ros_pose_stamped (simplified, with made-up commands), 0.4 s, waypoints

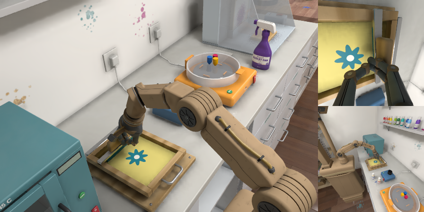R 550 -34 85, 37 3 -93, 93 8 37, 0, tips 0 1 119, 10 0 119, -10 0 122. Camera -7 379 744, 55 -57 -61, -75 -66 -6
pose: {position: {x: 0.5498, y: -0.0340, z: 0.0855}, orientation: {x: 0.665, y: 0.722, z: 0.139, w: 0.128}}
gripper: {position: 0.0000}
thumb: {thumb_x: 0.0000, thumb_y: 0.0013, thumb_z: 0.1192}
index: {index_x: 0.0097, index_y: -0.0004, index_z: 0.1189}
middle: {middle_x: -0.0097, middle_y: 0.0002, middle_z: 0.1217}

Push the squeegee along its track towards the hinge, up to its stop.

pose: {position: {x: 0.5562, y: -0.0339, z: 0.0840}, orientation: {x: 0.666, y: 0.722, z: 0.139, w: 0.129}}
thumb: {thumb_x: 0.0000, thumb_y: -0.0030, thumb_z: 0.1201}
index: {index_x: 0.0097, index_y: 0.0089, index_z: 0.1225}
middle: {middle_x: -0.0097, middle_y: 0.0018, middle_z: 0.1227}
